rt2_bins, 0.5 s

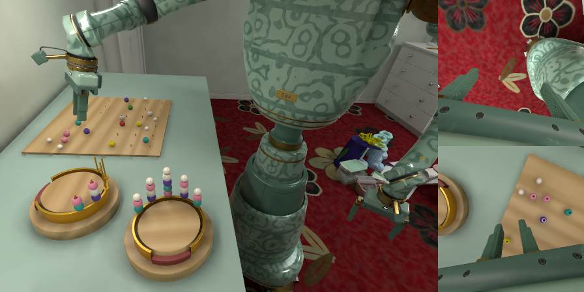R 480 -449 941, 24 -8 -97, -32 -95 0, 28. L 88 354 655, 0 1 -100, 0 -100 -1, 110. Base. Camera 803 160 1282, -72 -39 -57, -53 85 8

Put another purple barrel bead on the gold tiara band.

0 97 76 88 127 127 101 191 128 128 128 128 128 128 0 128 128 128
